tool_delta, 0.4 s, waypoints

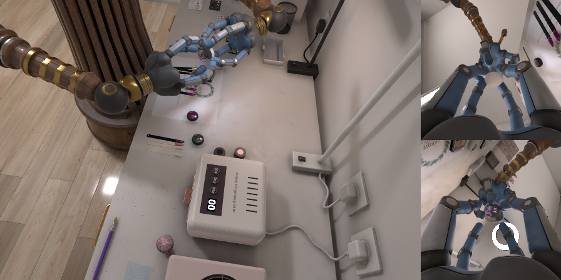R 9 527 629, 79 1 61, -1 -100 3, 66, tips 0 -43 179, 43 0 179, 0 42 178, -42 0 179. L 31 522 662, -79 -1 -61, -24 93 30, 35, tips 0 30 180, 21 1 180, 1 -25 181, -37 -1 180. Camera 1442, 6 84 54, 100 -7 0

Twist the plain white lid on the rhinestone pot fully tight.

R500500500499500501489t500508500i491500500m500493500r508500500 L500500500500500500485t499487494i488504494m498512495r518503493
